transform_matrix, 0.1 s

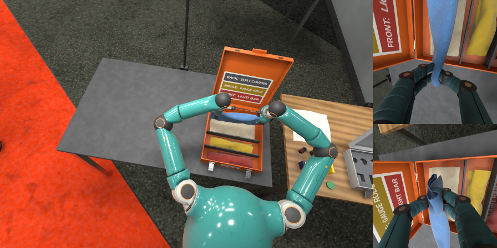R 572 -100 202, 34 -1 -94, -94 0 -34, 0, tips 0 -10 146, 12 4 147, -12 5 146. L 563 143 202, 33 0 -94, -94 -1 -33, 0, tips 0 11 146, 12 -5 148, -12 -6 147. Base. Camera -33 243 1124, 46 5 -89, 19 -98 5
right matrix: -0.002 -0.942 0.336 0.572 -1.000 -0.002 -0.011 -0.100 0.011 -0.336 -0.942 0.202; gripper: 0.000; thumb: 0.000 -0.010 0.146; index: 0.012 0.004 0.147; middle: -0.012 0.005 0.146
left matrix: 0.008 -0.942 0.334 0.563 -1.000 -0.008 0.002 0.143 0.001 -0.334 -0.942 0.202; gripper: 0.000; thumb: 0.000 0.011 0.146; index: 0.012 -0.005 0.148; middle: -0.012 -0.006 0.147
base: 0.000 0.000 0.000

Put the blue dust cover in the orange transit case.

right matrix: -0.002 -0.941 0.337 0.571 -1.000 -0.002 -0.012 -0.099 0.012 -0.337 -0.941 0.203; thumb: 0.000 0.020 0.128; index: 0.012 -0.021 0.133; middle: -0.012 -0.017 0.134
left matrix: 0.008 -0.942 0.335 0.563 -1.000 -0.008 0.001 0.144 0.002 -0.335 -0.942 0.202; thumb: 0.000 -0.020 0.128; index: 0.012 0.021 0.134; middle: -0.012 0.018 0.134
base: 0.007 -0.017 0.000
